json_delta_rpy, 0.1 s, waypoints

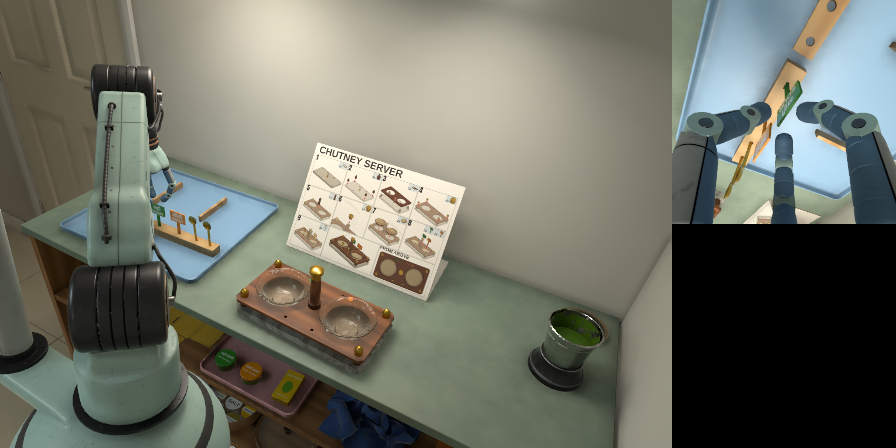R 445 454 125, -1 0 -100, 100 5 -1, 27, tips 0 -22 147, 19 11 147, -19 11 146. Base. Camera -315 -467 831, 74 36 -56, 48 -87 7

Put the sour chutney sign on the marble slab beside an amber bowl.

{"arm": {"position": {"x": -0.5, "y": 1.9, "z": -3.0}, "rotation": {"roll": 0.2, "pitch": -0.1, "yaw": 0.0}, "index": {"index_x": 0.0, "index_y": -0.1, "index_z": -0.5}, "middle": {"middle_x": 0.2, "middle_y": -0.3, "middle_z": 0.0}}}
